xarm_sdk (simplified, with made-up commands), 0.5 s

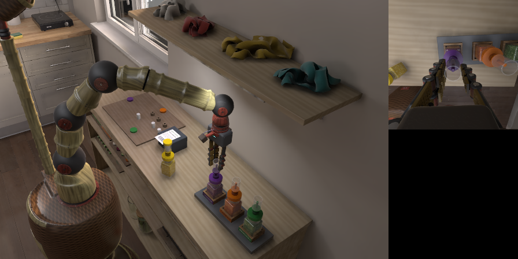R 503 -385 222, 1 0 -100, -1 -100 -1, 31. Base. Camera -174 -1080 1112, 50 63 -60, 79 -61 2
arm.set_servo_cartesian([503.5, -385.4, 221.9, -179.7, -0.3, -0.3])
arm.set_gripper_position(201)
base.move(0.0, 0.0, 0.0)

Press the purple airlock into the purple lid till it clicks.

arm.set_servo_cartesian([503.9, -385.5, 215.9, -179.8, -0.2, -0.3])
arm.set_gripper_position(139)
base.move(0.1, -0.1, 0.0)
